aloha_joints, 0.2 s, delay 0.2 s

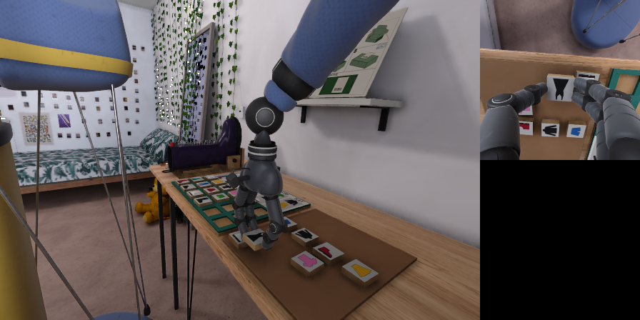R joints 71 77 -122 133 -51 -36 54, 327 -420 804, 1 1 -100, 17 99 1, 44, tips 0 -34 176, 15 33 178, -15 33 178. Torso joints 851. Camera -17 -719 1083, 66 71 -23, 74 -68 4
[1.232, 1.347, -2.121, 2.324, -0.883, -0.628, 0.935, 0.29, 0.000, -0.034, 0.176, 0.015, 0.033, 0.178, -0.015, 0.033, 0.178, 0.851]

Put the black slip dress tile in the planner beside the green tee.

[1.281, 1.112, -2.104, 2.345, -1.031, -0.635, 1.248, 0.19, 0.000, -0.012, 0.170, 0.015, 0.015, 0.173, -0.015, 0.015, 0.173, 0.851]
